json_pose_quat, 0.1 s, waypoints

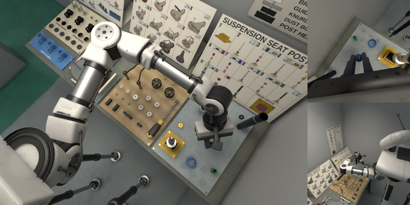R 546 -327 148, -32 -34 -89, -71 71 -2, 20. Base. Camera 423 -233 790, 19 26 -95, 60 -80 -9
{"arm": {"position": [0.546, -0.327, 0.148], "rotation": [0.218, 0.371, -0.897, 0.099], "gripper": 0.020}, "base": [0.000, 0.000, 0.000]}

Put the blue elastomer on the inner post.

{"arm": {"position": [0.551, -0.276, 0.209], "rotation": [0.222, 0.372, -0.896, 0.095], "gripper": 0.000}}
